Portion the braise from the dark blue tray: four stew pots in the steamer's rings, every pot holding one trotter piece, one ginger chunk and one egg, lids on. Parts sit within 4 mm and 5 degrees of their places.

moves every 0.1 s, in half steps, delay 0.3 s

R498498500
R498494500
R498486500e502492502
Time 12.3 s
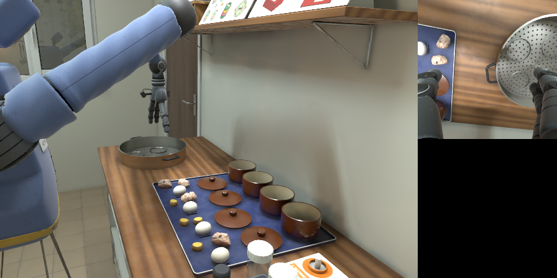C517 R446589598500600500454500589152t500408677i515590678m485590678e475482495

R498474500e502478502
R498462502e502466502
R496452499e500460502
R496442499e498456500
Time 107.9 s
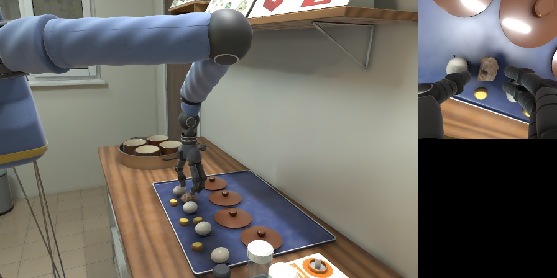C517 R484633526500600500567500426056t500460676i515539678m485539678e508496435

R498534502
R496520501
R496506499t500498501
Rt500497501
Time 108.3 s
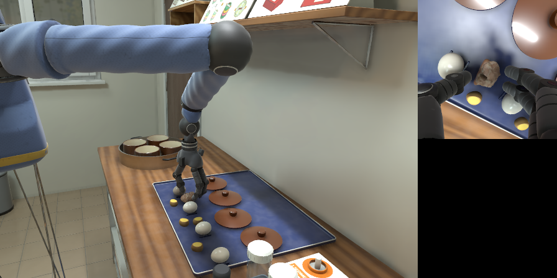C517 R484640525500600500578500438055t500461676i515539678m485539678e508503435

Rt500497501
Rt500497500
Rt500501500i500498500m500499500
Rt500510500i500490500m500491501
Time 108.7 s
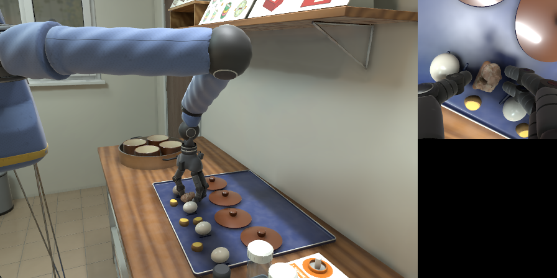C517 R484643525500600500578500438055t500461677i515539678m485539678e509504435

Rt500512500i500488500m500489500
Rt500512500i500488500m500488500
Rt500513500i500487500m500487500
Rt500500499i500500499m500488500
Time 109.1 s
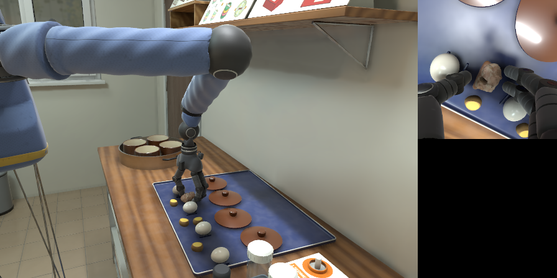C517 R484643525500600500578500438052t500462677i515537678m485537678e509504435

Rt500502499i500497499m500501500
Rt500507497i500494497m500500498
Rt500511497i500492498m500499498
R498480500m500497498
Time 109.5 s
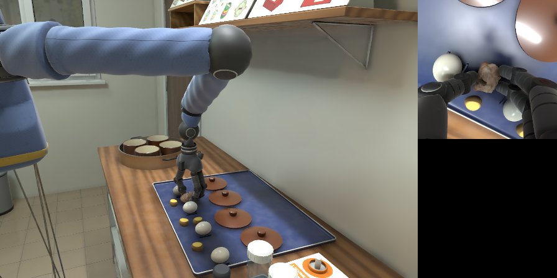C517 R484643526500600500578500438031t500472678i515528679m485524679e509504435

R498454500m500496499
R495426505500502500500
R491406512500504500500i500491498m500496499e496450489
R483408525502514500500t500510497i500490498m500495499
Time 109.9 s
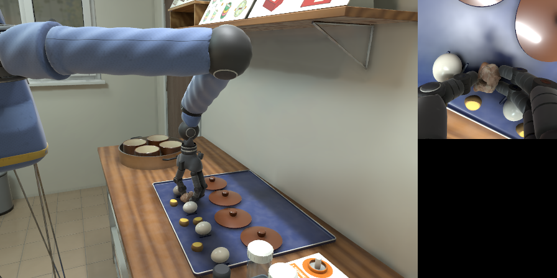C517 R484642525500600500578500438031t500473677i515528678m485525678e509504435

R473426543502528502500t500511496i500489497m500494498
R466454558504536503500t500512496m500493498
R461474570504538501500
R456488573504538501500e507500563
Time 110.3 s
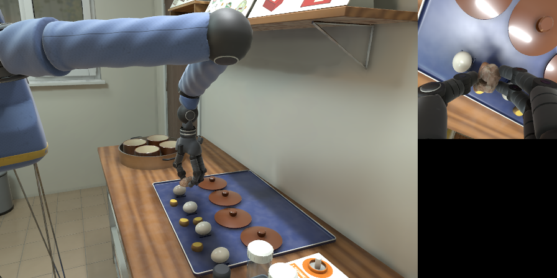C517 R482625528500600502575501434030t500474677i515528678m485525677e508495433

R454492572506538501500i500489497e505502564
R452494572506540501500e503508566
R452496572506540501500e500512567
R454498572506538501500e501512564
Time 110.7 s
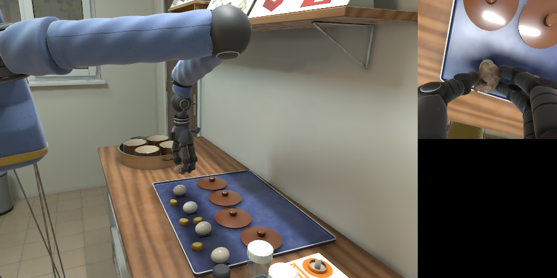C517 R475619541500600504555503417030t500474676i515528678m485525677e509493445

R456494575508538502500e496510567
R456496575508538502500e494510570
R454498572506538501500
R454494572506538501500
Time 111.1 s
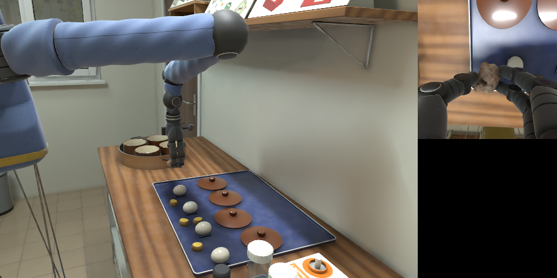C517 R466618557501600508529507404030t500474676i515528678m485525677e509494461

R452496572506538501500
R454496572506538501500
R454496574508538502500e482510576
R454496572508538502500
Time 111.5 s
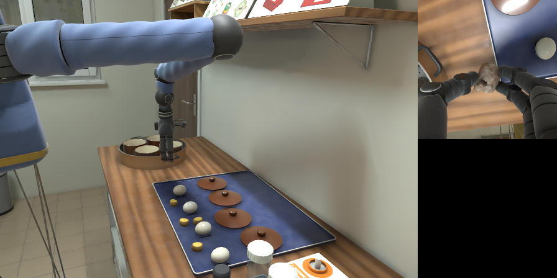C517 R457618572502599511501511401030t500474676i515528678m485525677e507496477

R454496572506538501500
R454498572506538501500
R454496572506538499500
R454496572506538499500
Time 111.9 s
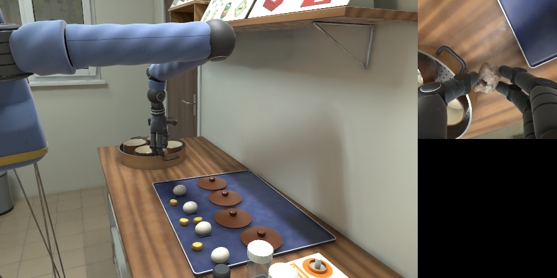C517 R448618588504599515473515405029t500474676i515528678m485525677e503497494

R454494574506538501500e463506580
R452496572506538501500e456486585
R452496572506538499500e449470588
R454504574506534499500e450490582
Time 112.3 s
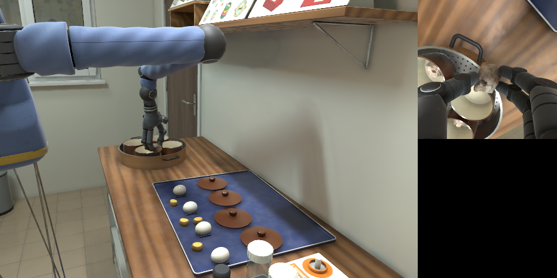C517 R440618604508598516447518417029t500474676i515528678m485525677e497500512

R454520572504526501500e454520572
R467540552504516501500e467538552
R482558527e482548529
R494552507e494538511
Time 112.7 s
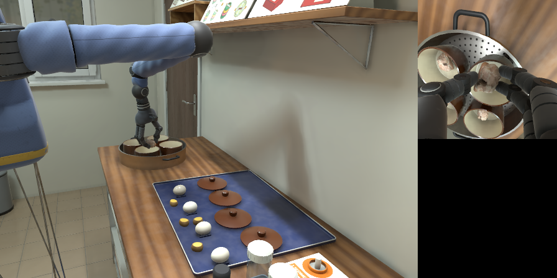C517 R430618619512598517427520435029t500474676i515528678m485525677e487497530

R496536497e500528502
R498514500e504516499
R498504500t500508497i500490497m500496499
Rt500507498i500491497m500497499
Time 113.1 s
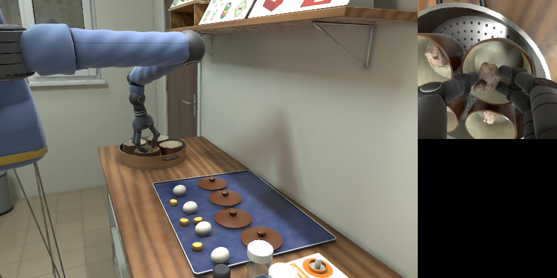C517 R426629627513598517422520441029t500474676i515528678m485525677e481504538

hold
hold
hold
R496498499
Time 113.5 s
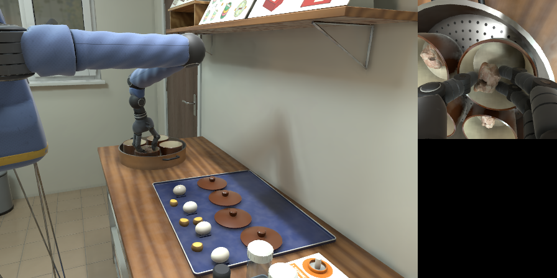C517 R426631627513598518422521440030t500474676i515527678m485525677e482506538

R496498497
hold
hold
hold
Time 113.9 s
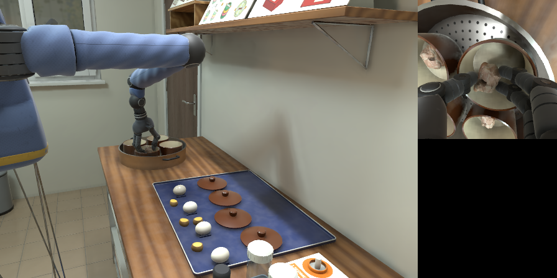C517 R426631626513598518422521440030t500473676i515527678m485525677e482506538

Rt500505499i500494499m500498500
Rt500501500i500499500m500499500
Rt500499500i500501500m500501500
Rt500498500i500502500m500502500
Rt500497500i500503500m500504500
Rt500497500i500503500m500504500
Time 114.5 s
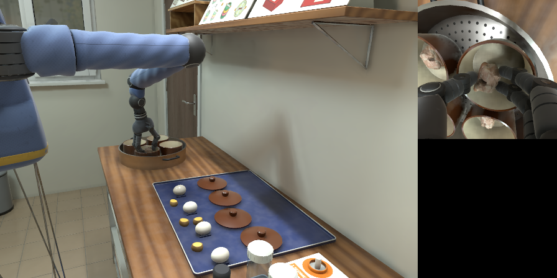C517 R426631626513598518422521440032t500473677i515528678m485525678e482506538

hold
hold
Ri500502500
hold
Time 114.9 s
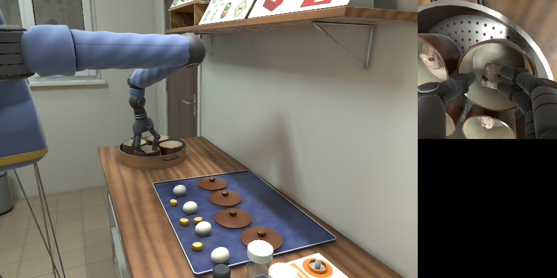C517 R426631626513598518422521440038t500469677i515531678m485529678e482506538

Ri500503500
hold
hold
Ri500502499
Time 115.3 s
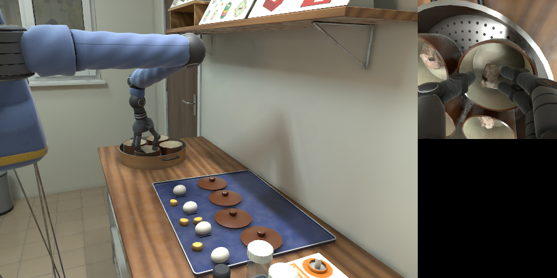C517 R426631626513598518422521440039t500469677i515531678m485530678e482506538

R496488499
R496456499
R502430488498496500500t500499499i500501500
R516434454496488499500i500498501m500501500
R529458420494478501500t500499500
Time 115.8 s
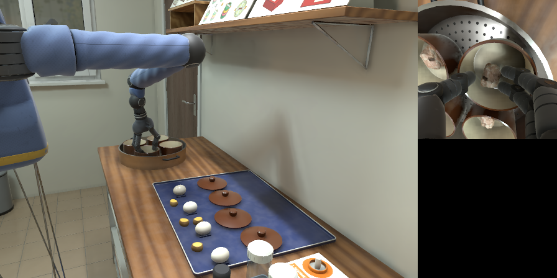C517 R426630626513598518422521440040t500469677i515533677m485530678e482506538

R537480399494472501500t500499500e555480409
R541496392494470501500e552482405
R539504392492470500500m500501500
R538504394491470502500
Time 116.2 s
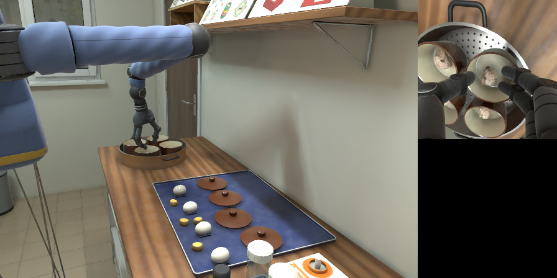C517 R429619617511598517428520434041t500468676i515533678m485531678e487497529

R538504394491470502500
R539508392492470500500
R537510391492470500500e534500397
R536512393492472500500e530498396
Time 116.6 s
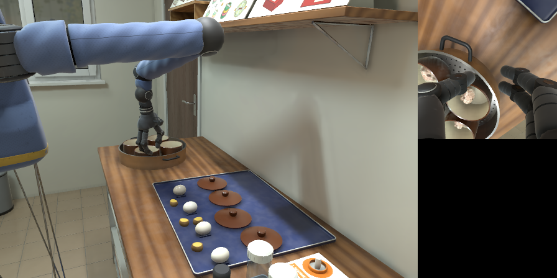C517 R438619595508599515444517419042t500467676i515532678m485531678e498494509

R538512396492472500500e523502397
R538516396492470500500e520508394
R538514396491470502500e517510387
R538512394492470500500e513508386
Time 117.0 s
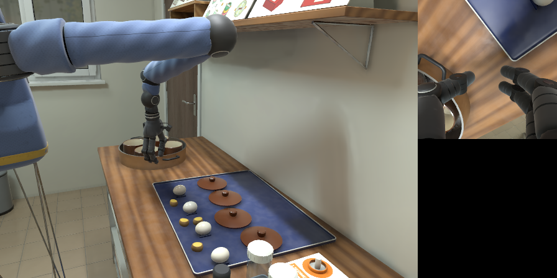C517 R446621572504599512463512408042t500467676i515532678m485532678e505494487

R537516391492470500500e506506391
R536516393492472500500
R536514395492472500500
R535512399492472500500
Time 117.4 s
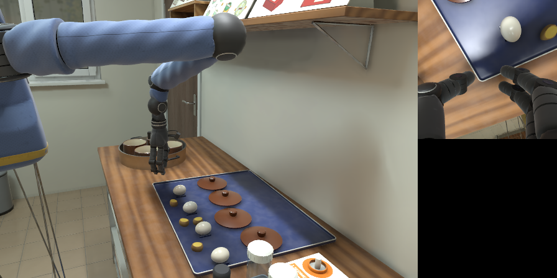C517 R455625549502600507484507402042t500467676i515532678m485532678e509495463

R530512412492476500500e493508407
R524510433494482501500e492502431
R511504468496490499500
hold
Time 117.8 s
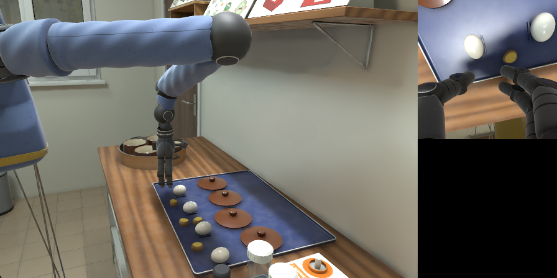C517 R463628527500600502505502400042t500467676i515532678m485532678e509497440

hold
R498496502
hold
Rt500498500i500502500m500502500
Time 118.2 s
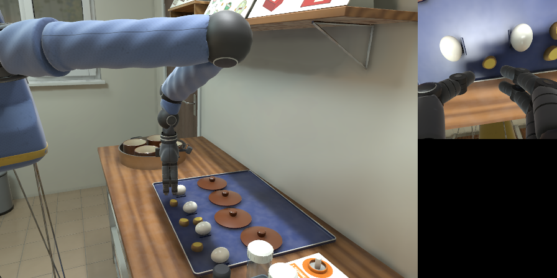C517 R466630518500600500514500401042t500467676i515532678m485532678e508497432

R502512498
R511532496
R511548496
R507554497
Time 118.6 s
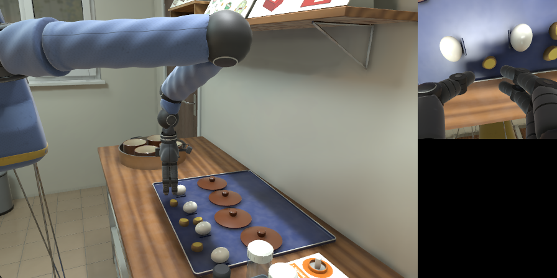C517 R466630518500600500514500401042t500467676i515532678m485532678e508497432

R502546498
R498534500
R496518499e500508500
hold
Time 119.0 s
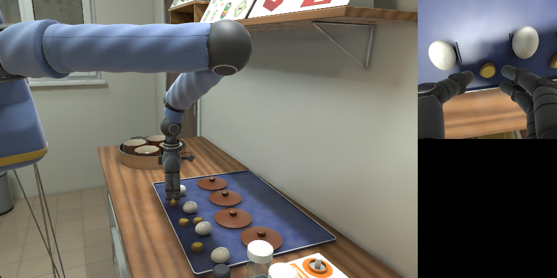C517 R469639517500600499514499401046t500465676i515533678m485533678e508503432

hold
Rt500501500i500498500m500499500
Rt500509500i500490500m500490500
Rt500511500i500488500m500488500
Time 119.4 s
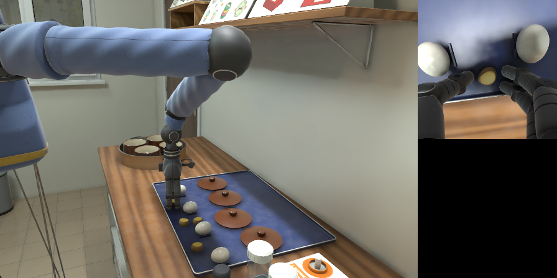C517 R469644517500600500514500401046t500465676i515533678m485534678e508505434

Rt500511500i500488500m500488500
Rt500511500i500487500m500488500
Rt500505500i500497500m500497500
Rt500503499i500498499m500499499
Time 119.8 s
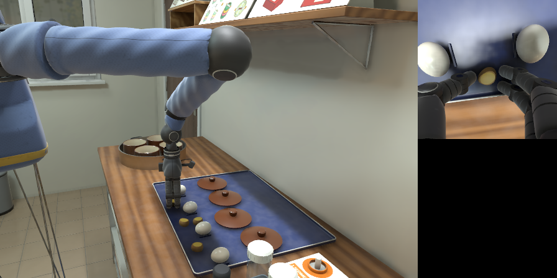C517 R469644517500600500514500401032t500472676i515527678m485527678e508505434

Rt500506497i500495497m500497498
Rt500508496i500493496m500494497
R498480500i500493497
R498454502t500509497i500491498m500493498
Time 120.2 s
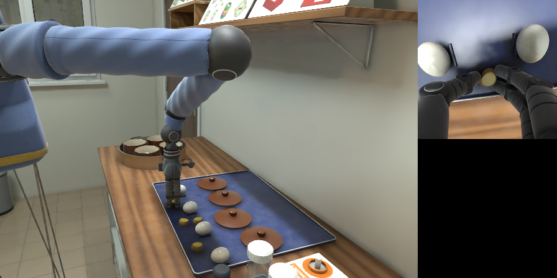C517 R469644517500600500514500401021t500477677i515521679m485521678e508505433

R497424505
R494402509
R487404532500500500500e498446510
R481418561e504448548
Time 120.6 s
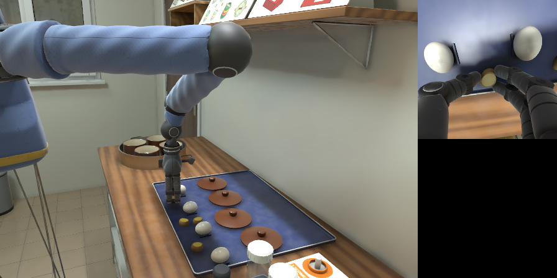C517 R469638517500600500514500401019t500478676i515521678m485520677e508503432

R476446589500500502500e508466581
R472472607502500502500e506484601
R467492610e504496611
R467494612502500502500e500498610
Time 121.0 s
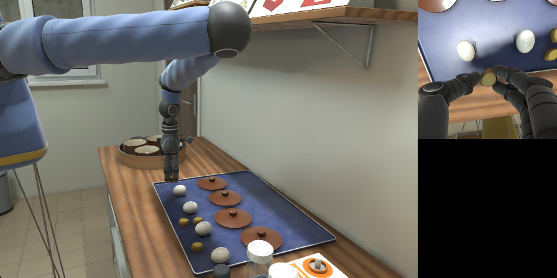C517 R466620526500600501514501401019t500478676i515520678m485520678e508492435

R467496610504500503500e495502605
R468496608e495504595
R468496608504500501500e488506598
R467498610504500501500e484506597
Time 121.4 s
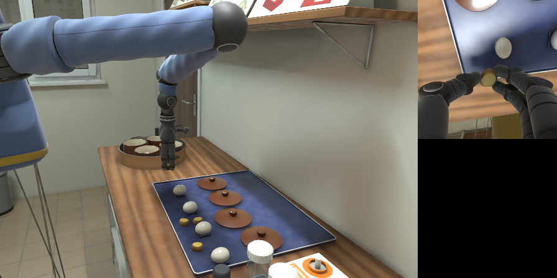C517 R460619549498600501514502401019t500478676i515520678m485520678e508489459

R467498612504500501500
R469494610504500501500
R469496610504500501500
R468496608504500501500
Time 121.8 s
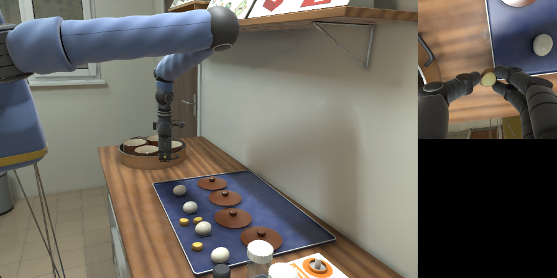C517 R454618572497600503514503401019t500478676i515520678m485520678e506489482

R467498610504500501500e470512586
R467496610506500501500e464508586
R467496610
R468496608504500501500
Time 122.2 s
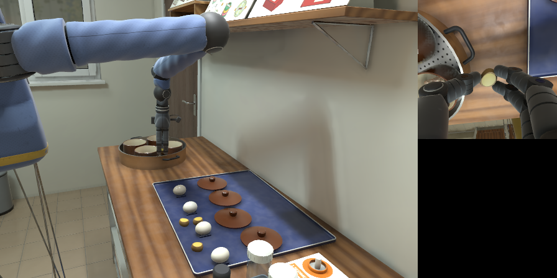C517 R448618596496600504514505401019t500478676i515520678m485520678e500491503

R469496610504500501500
R470496608504500501500
R468496608504500501500
R467496610504500501500e442512582
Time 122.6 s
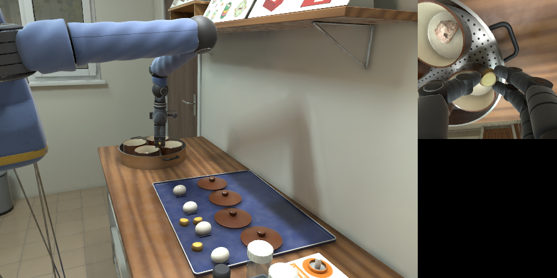C517 R442618619495600506513507401019t500478676i515520678m485520678e491493522

R469496610504500499500e441510578
R470496608506500499500e435512578
R469498610
R468498608504500501500
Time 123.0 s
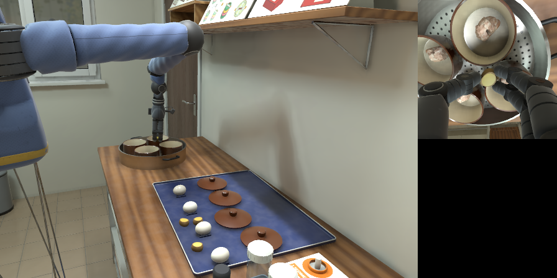C517 R435618642493599507514508401019t500478676i515520678m485520678e480495539

R468508604504500501500
R472524598
R480544569
R489558532
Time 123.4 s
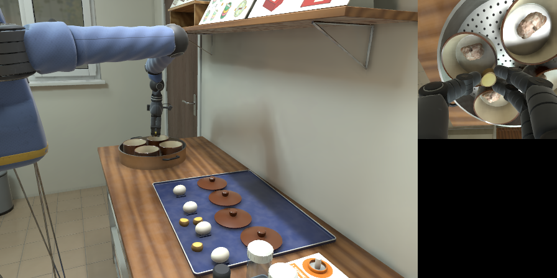C517 R429618665492599509513510401019t500478676i515520678m485520678e465498556

R499556506
R503538496
R499516496
R498504498
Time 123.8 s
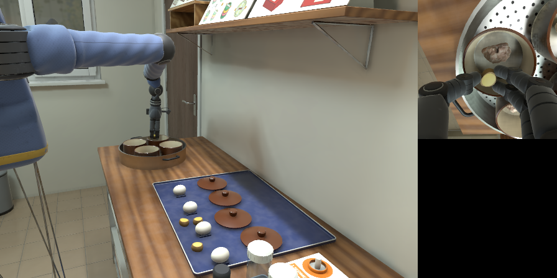C517 R426628678492599510513511401019t500478676i515520678m485520678e452505567

hold
hold
Rt500508498i500492497m500495499
Rt500504499i500496499m500498500
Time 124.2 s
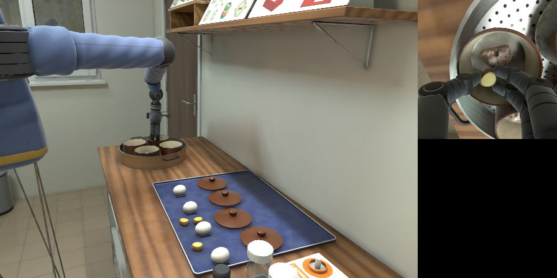C517 R426632678492599510513511402019t500478676i515520678m485520678e452509568

Rt500499500i500501500m500501500
Rt500498500i500502500m500502500
Rt500497500i500503500m500503500
Rt500496500i500503500m500504500
Ri500503500
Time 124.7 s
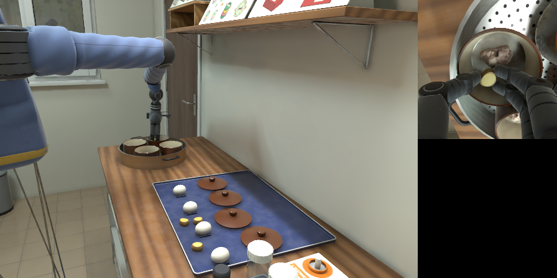C517 R426632678492599511513511402021t500477676i515521679m485520678e452509568

hold
R496496499t500497500
R496472499
R498438498
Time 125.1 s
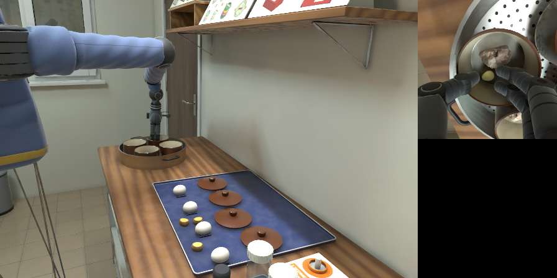C517 R426632677492599511513512402027t500475676i515524679m485524678e452509567

R508426473t500501500i500501500
R515440436t500501500
R525464407498500500500m500501500
R530486392i500500499
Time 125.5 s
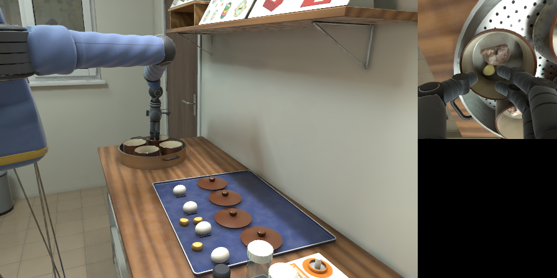C517 R426626678492599511513512402031t500472676i515525679m485525678e453505567

R529498388496500499500e572486427
R529500388e569488424
R527500389e562488425
R527500387496500499500e559494424
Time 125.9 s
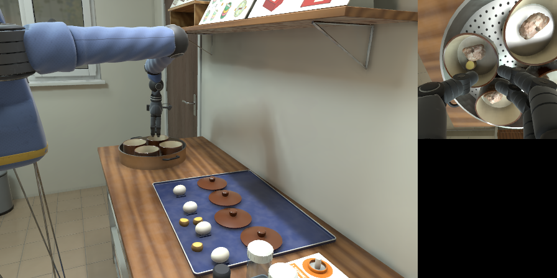C517 R431617661493599511513512402030t500473676i515526679m485525678e468498553

R527498387
R529500388494500501500
R529500388
R529502388496500499500
